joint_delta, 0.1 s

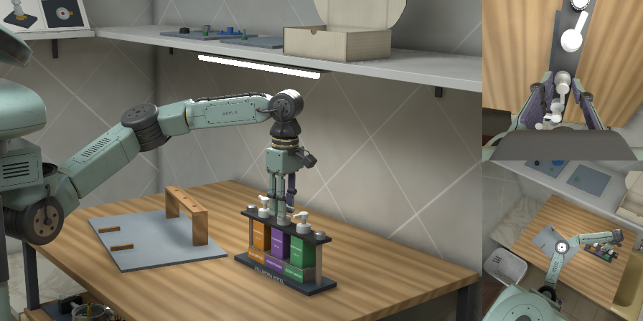R joints -18 114 87 73 -112 -100 -159, 767 -211 169, 0 1 -100, 98 21 0, 33. Torso joints 619. Base. Camera -290 -1495 704, 57 78 -24, 81 -59 0

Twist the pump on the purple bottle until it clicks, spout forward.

R496499497505500504499475
